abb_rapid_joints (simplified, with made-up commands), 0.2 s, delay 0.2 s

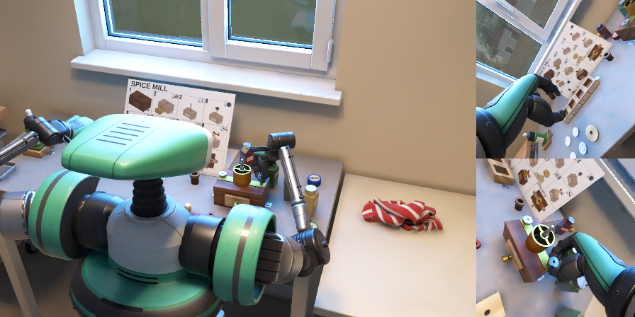R joints 52 17 -29 85 41 -81 -3, 604 -81 116, 0 2 -100, 82 57 1, 16, tips 15 30 124, 24 60 126, 5 62 125, -10 43 56, -22 42 51. L joints 95 114 -81 134 72 -40 8, 428 409 250, 41 19 -89, -89 30 -34, 33, tips 16 -23 124, 24 -70 125, 6 -71 125, -10 -40 66, -21 -39 60. Torso joints 280. Base. Camera -641 -399 1064, 79 25 -57, 30 -95 0
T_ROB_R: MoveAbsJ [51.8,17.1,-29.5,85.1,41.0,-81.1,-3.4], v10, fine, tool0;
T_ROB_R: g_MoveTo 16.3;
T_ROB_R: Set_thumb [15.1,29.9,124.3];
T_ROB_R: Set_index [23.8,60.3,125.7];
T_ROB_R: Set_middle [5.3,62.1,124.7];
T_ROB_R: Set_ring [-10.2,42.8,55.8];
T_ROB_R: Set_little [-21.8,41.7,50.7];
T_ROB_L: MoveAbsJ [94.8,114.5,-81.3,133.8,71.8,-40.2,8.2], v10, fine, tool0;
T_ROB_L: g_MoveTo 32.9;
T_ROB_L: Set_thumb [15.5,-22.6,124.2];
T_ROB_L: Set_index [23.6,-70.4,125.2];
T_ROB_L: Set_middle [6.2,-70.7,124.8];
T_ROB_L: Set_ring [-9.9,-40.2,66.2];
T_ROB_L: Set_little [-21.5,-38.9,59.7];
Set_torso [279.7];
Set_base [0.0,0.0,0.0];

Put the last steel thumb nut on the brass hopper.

T_ROB_R: MoveAbsJ [51.3,17.1,-29.3,84.9,41.1,-80.5,-3.6], v20, fine, tool0;
T_ROB_R: g_MoveTo 1.5;
T_ROB_R: Set_thumb [16.1,48.0,119.3];
T_ROB_R: Set_index [21.8,50.3,122.7];
T_ROB_R: Set_middle [5.3,54.1,121.7];
T_ROB_R: Set_ring [-10.3,43.1,55.4];
T_ROB_R: Set_little [-21.4,41.7,50.8];
T_ROB_L: g_MoveTo 33.1;
T_ROB_L: Set_thumb [15.9,-21.9,124.3];
T_ROB_L: Set_index [23.6,-70.9,125.2];
T_ROB_L: Set_middle [6.1,-71.0,124.8];
T_ROB_L: Set_ring [-9.9,-40.5,65.8];
T_ROB_L: Set_little [-21.6,-38.9,59.4];
Set_base [0.1,-0.1,0.0];
